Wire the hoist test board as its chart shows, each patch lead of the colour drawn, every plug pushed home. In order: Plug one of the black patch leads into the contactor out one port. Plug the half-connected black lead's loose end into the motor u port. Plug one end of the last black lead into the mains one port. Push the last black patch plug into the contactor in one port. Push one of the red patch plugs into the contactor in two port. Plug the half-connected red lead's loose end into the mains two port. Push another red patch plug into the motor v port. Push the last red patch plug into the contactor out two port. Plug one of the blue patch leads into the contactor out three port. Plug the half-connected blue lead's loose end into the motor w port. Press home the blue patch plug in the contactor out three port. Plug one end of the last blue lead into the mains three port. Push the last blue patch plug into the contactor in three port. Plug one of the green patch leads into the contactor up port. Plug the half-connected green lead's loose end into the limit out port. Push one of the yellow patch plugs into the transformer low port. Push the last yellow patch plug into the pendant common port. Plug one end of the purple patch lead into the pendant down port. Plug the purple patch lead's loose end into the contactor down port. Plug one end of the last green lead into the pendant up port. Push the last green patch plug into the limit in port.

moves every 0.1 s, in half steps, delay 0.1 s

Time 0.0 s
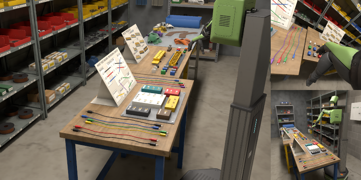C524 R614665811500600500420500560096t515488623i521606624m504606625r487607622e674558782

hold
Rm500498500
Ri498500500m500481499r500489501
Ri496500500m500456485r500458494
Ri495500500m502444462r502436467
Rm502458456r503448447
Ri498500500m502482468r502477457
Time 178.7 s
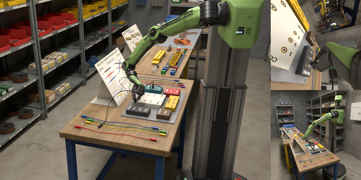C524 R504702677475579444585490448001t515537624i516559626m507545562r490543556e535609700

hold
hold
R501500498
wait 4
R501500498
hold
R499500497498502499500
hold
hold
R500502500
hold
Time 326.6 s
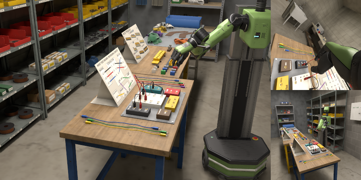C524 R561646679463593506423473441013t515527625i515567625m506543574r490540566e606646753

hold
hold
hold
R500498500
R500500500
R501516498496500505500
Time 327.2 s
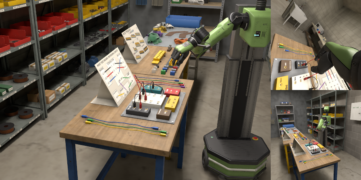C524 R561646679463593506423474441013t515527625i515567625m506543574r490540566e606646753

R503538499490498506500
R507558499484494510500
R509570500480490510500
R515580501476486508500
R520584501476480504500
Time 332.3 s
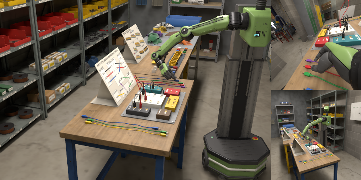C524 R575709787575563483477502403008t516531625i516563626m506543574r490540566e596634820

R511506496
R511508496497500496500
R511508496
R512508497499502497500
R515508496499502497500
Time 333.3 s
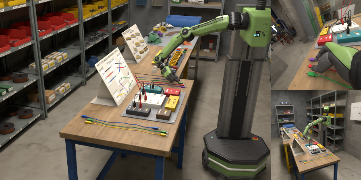C524 R581714785578559480475501403008t516531625i516563626m506543574r490540566e598637822

R513510495498500499500
R512510495
R510508494
R509508495500502500500
R508510497
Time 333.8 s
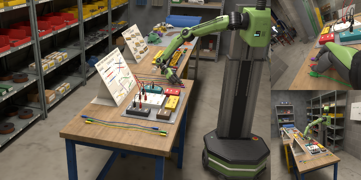C524 R584716783578559479474500403008t516531625i516563626m506543574r490540566e598637823

R506508496
R506508496501500503500
R504508497
R503508499501500503500
R502506501501500503500
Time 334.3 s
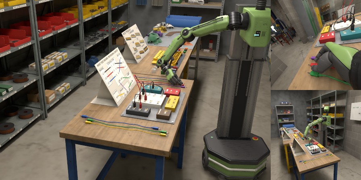C524 R586718782577560479474500404008t516531625i516563626m506543574r490540566e599638824

R502506501501500503500
R502506501501500503500
hold
R500504500501500503500t499500500
R500504500
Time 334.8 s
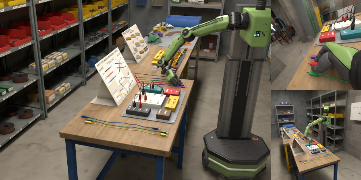C524 R586720783576562479473500404008t516531625i516563626m506543574r490540566e599637824

R500504500
R499504502499500502500
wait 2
Rr500501499
Rt498505500i500495500
hold
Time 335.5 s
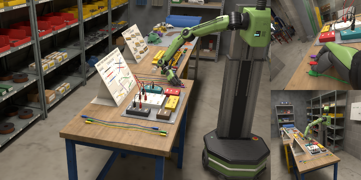C524 R586720783575563479474499403007t516531625i516563626m506543574r490540566e599638824

Ri500494500
Rt498506500i500494500r500499501
Rt499506498i501494498r500499500
Rt500516495i503484495m500500497r500500498
Rt501525490i504475490r500500497
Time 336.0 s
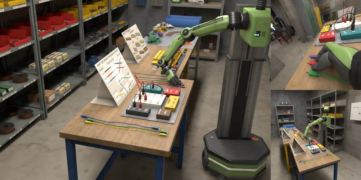C524 R586720783575563479474499404002t517535625i516559626m506544574r490540566e599638824

Rt501527490i504474489m500500497r500500497
Rm500500497r500500497
R501500498m500500497r500500497
R501496498501500498500m500500497r500500497
R498494499500500496500m500500497r500501497
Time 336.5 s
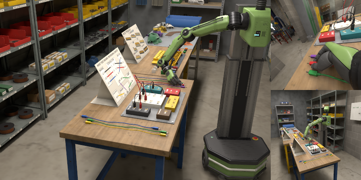C524 R586720783575563479474500404000t517536625i517558626m506544569r490540561e599637824

R498492499t501522491i503478490m500500497r500501497
R500490500498500495500t500516494i501485494m500500497r500501497
R500488500498500495500t501513496i502487496m500500497
R500488500498500495500r500501498
R503488499497498492500i502486495m500501498
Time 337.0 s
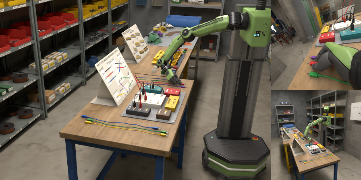C524 R585718783577560479473500404000t515536625i516558626m506544565r490542557e599638824

R504486500497498492500i502486495r500502499
R505486498499498493500
R507486499499498493500
R509484500499498493500
R507484499499498493500
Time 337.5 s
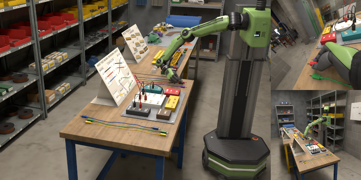C524 R587714783582553480476500403001t515535625i516558626m506545563r490544555e598638823

R506484496500496491500
R506484496500496491500
R504484497500496491500
R504482497499496493500
R504482497499496493500
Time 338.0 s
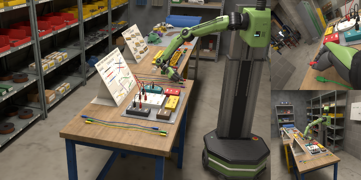C524 R588710782586547482479502402001t515535625i516558626m506545563r490544555e597637822

R505482498500496491500
R504484497502498492500
R503486499501498494500
R503488499500498496500
R503490499502498496500
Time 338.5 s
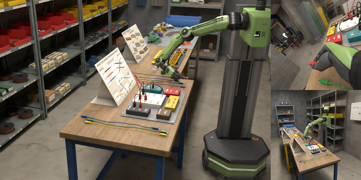C524 R589706782590541485482503402001t515535625i516558626m506545563r490544555e597636821

R503494499501498498500
hold
hold
hold
R518492486498494495500
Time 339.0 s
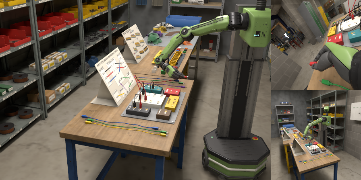C524 R589705782590540486483504402001t515535625i516558626m506545563r490544555e596635821

R536484471495488491500
R554478457495482487500
R568474453494478484500
R579468452494474479500t501516495i503486495
R587462454493474479500t501518494i503483494
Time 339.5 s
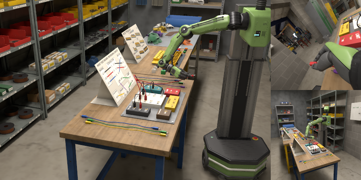C524 R604698772596528500500500400001t515535625i516558626m506545563r490544555e594630817

R591460455494474479500t501520493i503481493
R594456459496472480500t502522492i503479491
R594452462498472481500t503524491i503476490
R592452462499474484500t504526490i500474488
R577460451504478493500t506524490i495478489
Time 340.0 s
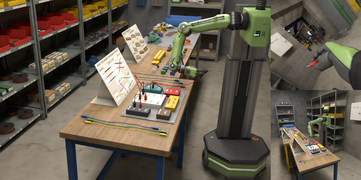C524 R629686762597511523524495403000t509538624i520557626m506545563r490544555e590624810

R557474439505484504500i500475488
R512496430505498518500
R468518429502510528500
R441530433502518532500
R433530436500522531500
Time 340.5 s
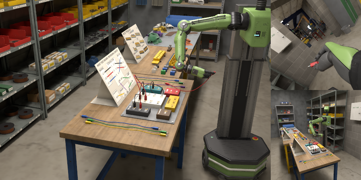C524 R629686745593526525525503403000t508537624i517557626m506545563r490544555e587620800

R435528437498524530500
R438526441497524530500
R441524442497524530500
R446522442496522531500
R451522445494522530500
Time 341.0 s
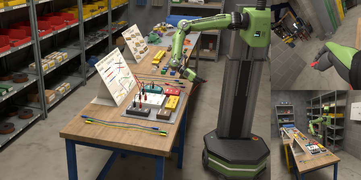C524 R613694729586550505503505400000t508537624i517557626m506545563r490544555e587619797

R455522447494522530500
R461522452492522530500
R466522452492522530500
R473524456494522530500
R478522458494520530500
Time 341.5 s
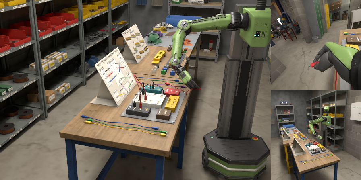C524 R602700716569571486484497401000t506538624i518554625m506545563r490544555e587619797

R485520462494520530500
R485518466495520533500
R480514468495518533500
R473508469495518533500t511521493i502481492
R464504469496520531500t511519494i502483493m500500499
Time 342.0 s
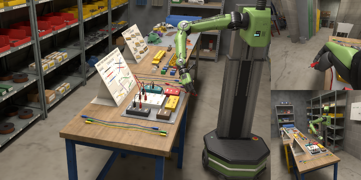C524 R595705706542587473470486406000t506537624i518555626m506545563r490544555e587622798

R457498470496522531500t510512497i500489496
R452494475496522531500
R447490476496522531500
R443488481497522530500
R439486484498524530500t506516496i502486495
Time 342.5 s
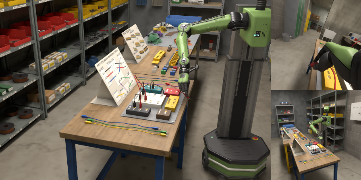C524 R581703699511593465458473414001t510535625i516557626m506545562r490544555e588626799

R437482487501526530500t505515496i502487496
R436478491502526528500t504517495i502486495
R434478494502526528500t504519494i503483494
R434476499503528526500t504516495i503485494
R434476503506530525500
